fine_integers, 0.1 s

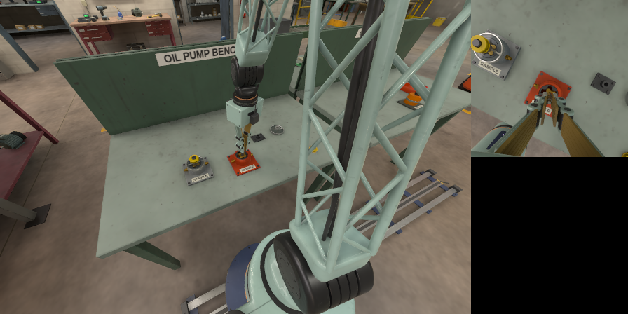R 521 -63 102, 0 0 -100, 35 -94 0, 11. Base. Camera 51 179 636, 60 -26 -76, -40 -92 0
52055,-6339,10226,30919,5551,-4,1087,0,0,0

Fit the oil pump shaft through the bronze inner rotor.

52055,-6339,9626,30915,5550,12,0,-2,-2,0
